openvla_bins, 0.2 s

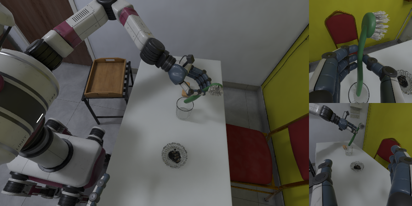R -80 238 419, 66 -57 48, 74 42 -53, 126, tips 0 -75 145, 23 74 147, 0 74 147, -23 74 147. L 182 -51 636, 81 57 12, -50 78 -37, 8, tips 0 12 144, 23 -14 146, 0 -14 146, -23 -13 146. Camera 742, -1 -57 -82

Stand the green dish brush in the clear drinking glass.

128 128 128 128 128 128 255 128 128 128 128 128 128 128 128 128 128 128 128 125 137 144 132 128 130 0 128 128 128 128 128 128 128 128 128 128 128 128
